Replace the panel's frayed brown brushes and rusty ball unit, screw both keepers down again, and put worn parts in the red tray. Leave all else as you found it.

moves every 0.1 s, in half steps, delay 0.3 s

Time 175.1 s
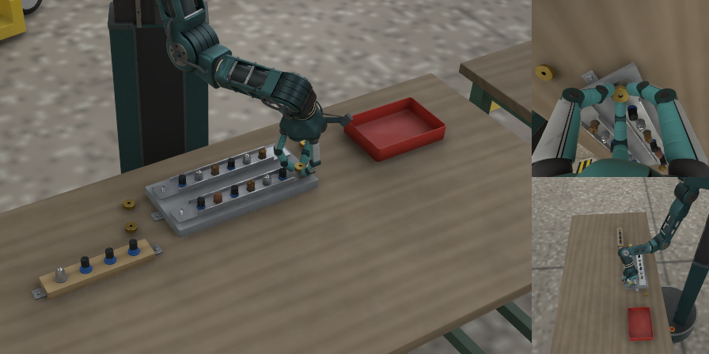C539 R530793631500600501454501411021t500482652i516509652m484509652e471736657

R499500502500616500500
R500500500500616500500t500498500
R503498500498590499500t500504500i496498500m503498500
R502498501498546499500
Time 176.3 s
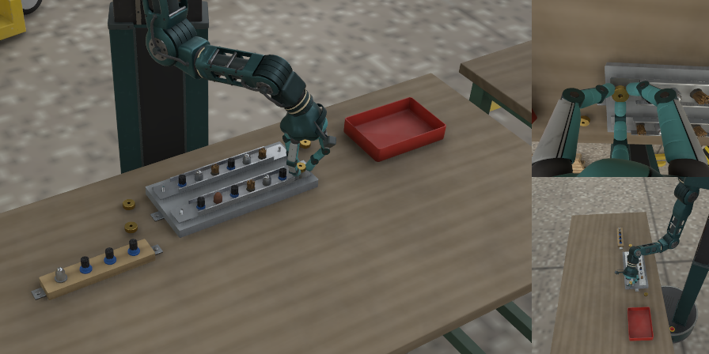C539 R530793631500600500401500483020t500482652i516509652m485509651e459740668

R500500500501408498500t500505498i493496497m507496497
R500498500502452501500t500499500i500500501m501500500
R500498500500512500500i501501500m499500500
R500500500500568500500t500498500i502501500m499501500
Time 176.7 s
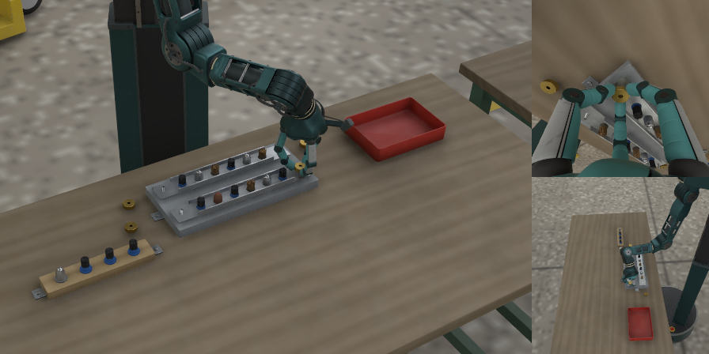C539 R530793631500600500445500416019t500483651i516509652m485509651e468737659

R499500502500602500500t500498500i502501499m499501499
R499500502500614500500t500497500i502501500m498501499
R500500500500616500500i502501500
R500500500500616500500m499500500
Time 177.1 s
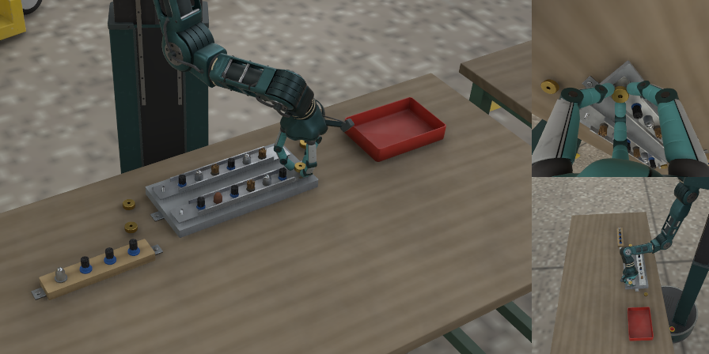C539 R530793631500600500430500428023t500481652i518510652m482510652e468737659

R502500501498590499500t500504500i496498500m502499501
R502498501498544499500
R500498500500512500500t500504501
R500500500500502500500t500499501i499500500m503498501
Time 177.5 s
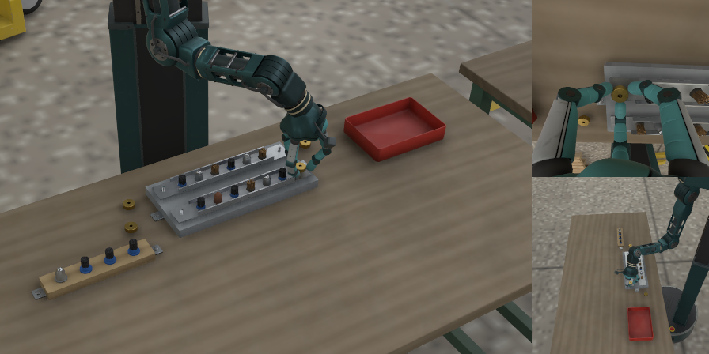C539 R530793631500600501400500503027t500478652i519511652m481511651e459740668

R499502502500476500500t500499500m504498500
R499502502500430500500t500503499i496498499m502499499
R500500500500398500500t500509496i490494495m508496495
R501500498500386500500t500514494i484491491m513493492
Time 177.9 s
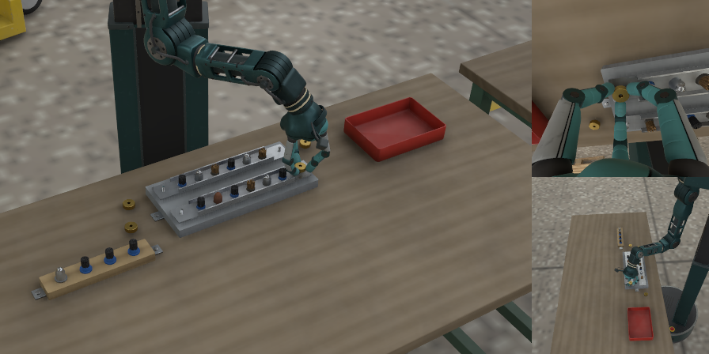C539 R530793631500600500401500513022t500481653i517510653m483510653e457740669

R501500498500384500500t500514493i482490490m515492491
R503498500501384498500
R503498500501410498500t500507497i491495496m507496497
R503498500502454501500t500499500i500500501m500500501
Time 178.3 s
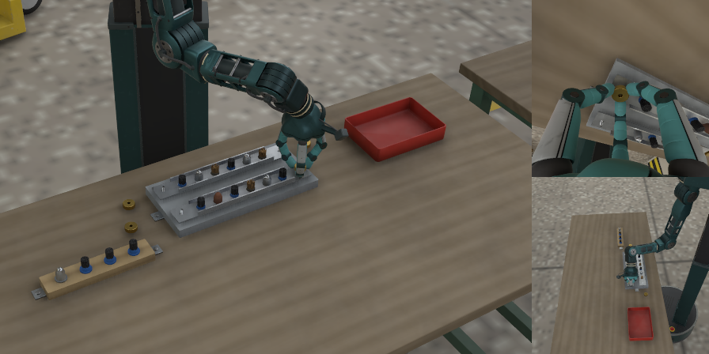C539 R530793631500600500417499444019t500482652i516509652m486508651e463739664

R502498501502512501500i501501500m499501500
R502498501499570502500t500498500i502501500m499501500
R502500501499604502500t500498500i502501499m499501499
R500500500500616500500t500497500i503501500m499501499
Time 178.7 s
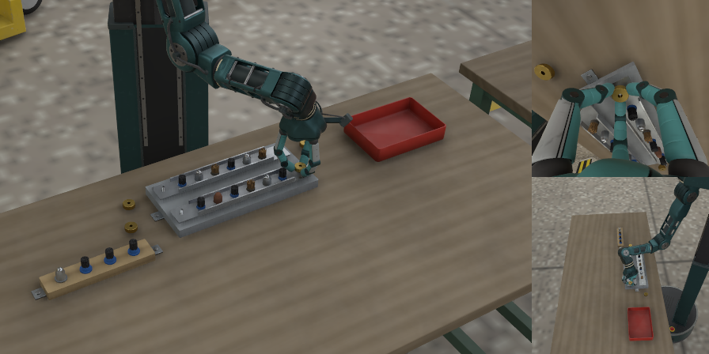C539 R530793631500600501454500411021t500481652i516509653m484509652e471736657

R499500502498616499500t500497500m498501499
R499500502498616499500t500498500i502501500
R500500500498590499500t500505500i496497500m502499501
R503500500498546499500t500505500m502499501
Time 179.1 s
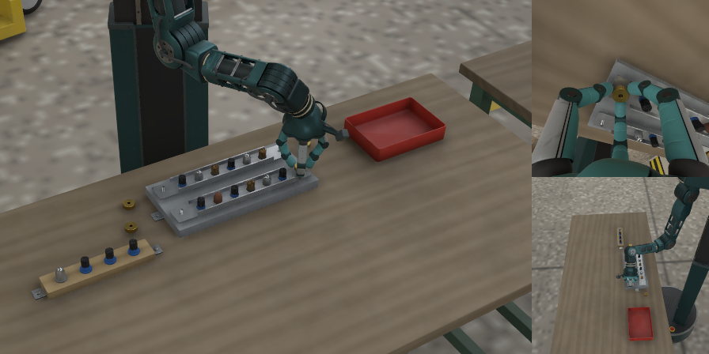C539 R530793631499600501407500464026t500478652i519511652m483510651e463739664

R503500500500514500500t500505500
Rt500501500i499500500m504498501
Rm504498500
Rt500503499i496498498m502499499
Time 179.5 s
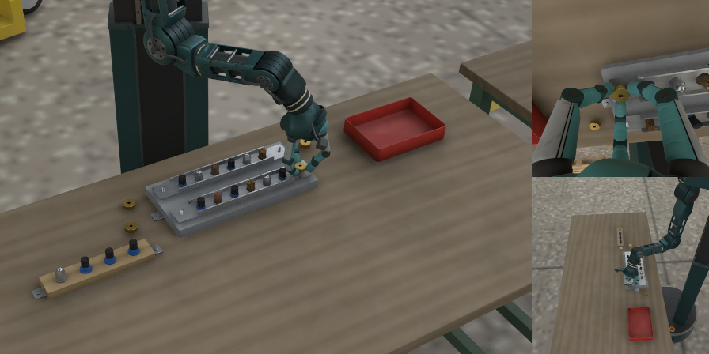C539 R530793631500600500401500515023t500481653i517510653m483510652e457740669

Rt500507497i490494496m506496496
R497500500500476500500t500511495i486492493m510494493
R497500500500432500500
R499500502500398500500i487492493m511494494
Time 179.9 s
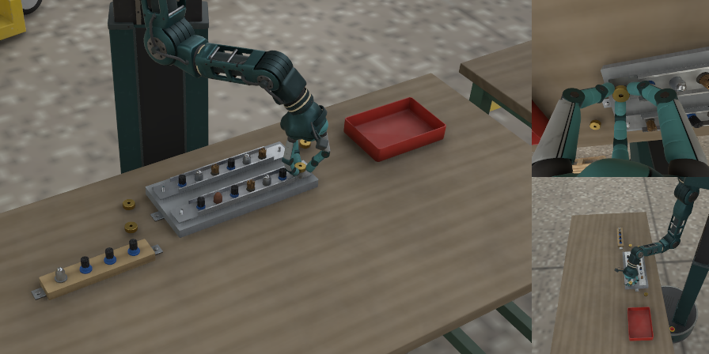C539 R530793631500600500401500515022t500481653i517510653m484509653e457740669

R499500502500384500500t500512495i486491492m512493494
R498500499500384500500t500513494i484490491m514492493
R498500499500384500500i483490490m514492492
R500498500503408500500t500507497i491495496m507496496
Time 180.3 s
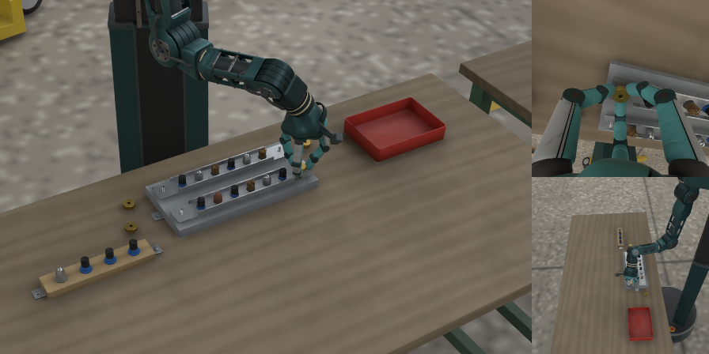C539 R530793631500600500407500464019t500482652i516509653m485509651e460740666

R500498500503452500500t500499500i500500501m501500500
R498500499502512501500i501501500m499500500
R498500499499568502500t500498500i502501500m499501500
R500500500499604502500t500498500m499501500
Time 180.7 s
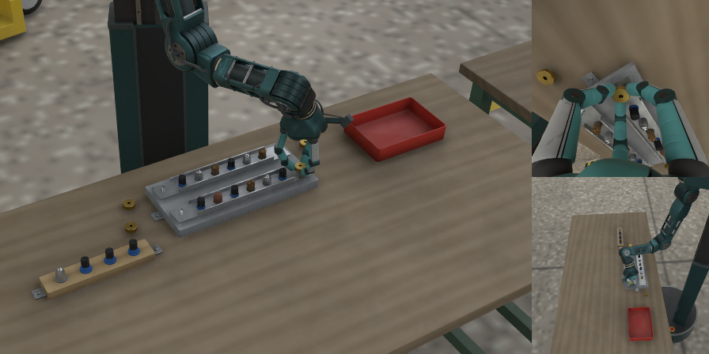C539 R530793631500600500450500413019t500483652i516509652m485509652e470737658

R499500502500614500500t500497500i502501500m498501500
R500498500498614499500t500497500i503502500m498501500
R500500500498614499500
R502500501500590497500t500505500i495497500m503498501
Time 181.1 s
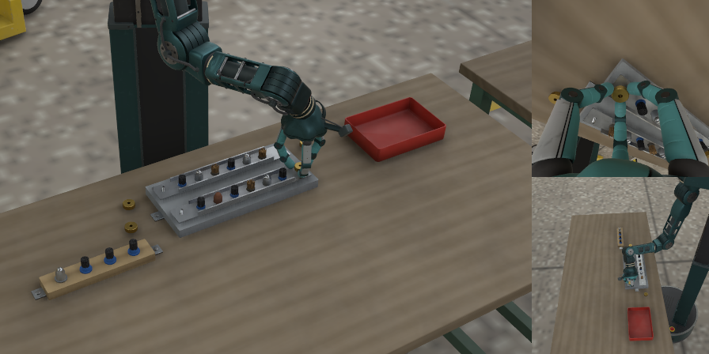C539 R530793631499600500416499446024t500480652i518510653m483510652e465738661

R502500501500546497500t500505500i495497500
Rt500505500i495497499m504498500
Rt500502499i497498498m503498498
R500500500500474503500t500505497i492495495m508495495
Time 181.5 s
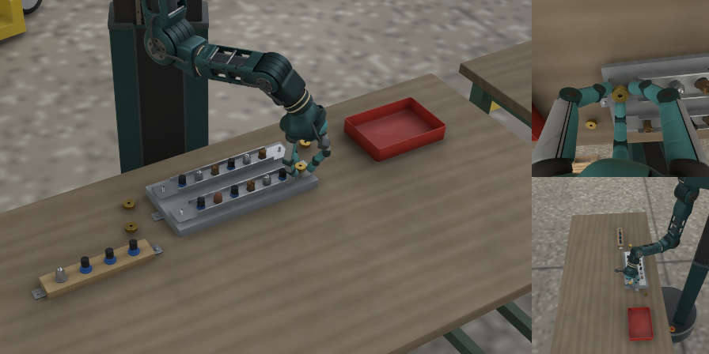C539 R530793631501600500401500512024t500480653i518510653m482510653e458740669

R499500502500432503500t500510495i487492493m513492493
R500500500500398500500t500512495i485491492m514492492
R500500500501386498500t500512495i485491492m514492493
R500498500501384498500t500512494i484491491m515491492
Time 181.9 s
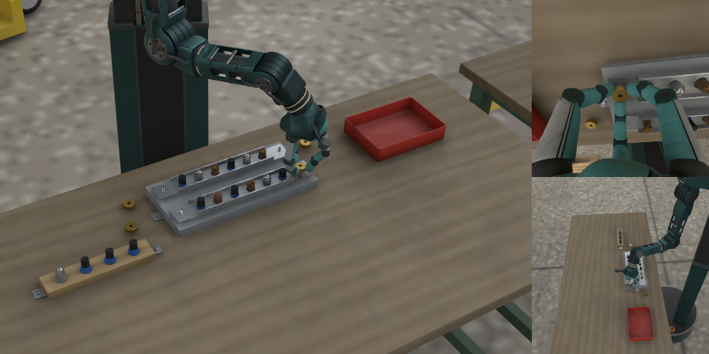C539 R530793631499600500400499502020t500482652i516509652m484509652e458740669

R500498500500384500500
R502498501500408500500t500506497i492495496m508496496
R502498501502452501500t500500501i500500501m499500500
R502498501502510501500t500499500i501500500
